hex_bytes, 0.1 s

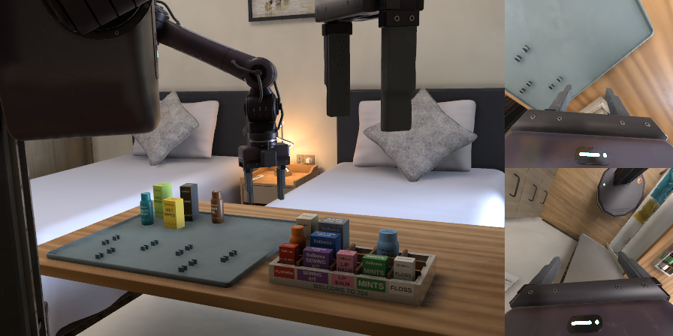R 90 44 472, 0 100 0, -20 0 98, 110. L 19 318 1299, 1 100 0, 96 -1 29, 64. Base. Camera 448, -1 19 98, 100 4 0

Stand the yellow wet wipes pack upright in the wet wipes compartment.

8008008008008008000008F073A7FD8007F78D36AD800800800
